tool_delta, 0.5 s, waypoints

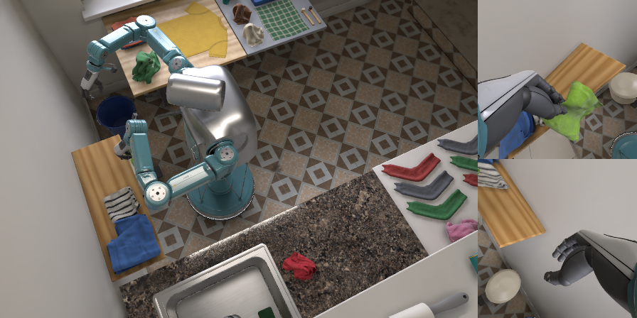R -624 1437 951, 0 100 0, -69 0 -72, 36, tips 15 21 125, 21 72 125, 4 73 125. L -430 1447 651, 15 99 7, 90 -16 41, 0, tips 15 -37 125, 22 -51 126, 4 -50 126. Base. Camera 2539, 3 92 40, 100 -3 0

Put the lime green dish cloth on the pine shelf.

R500500500500500500499t500500500i500500500m500501500 L496483578527499499500t507450468i495534479m502518489 B500500500
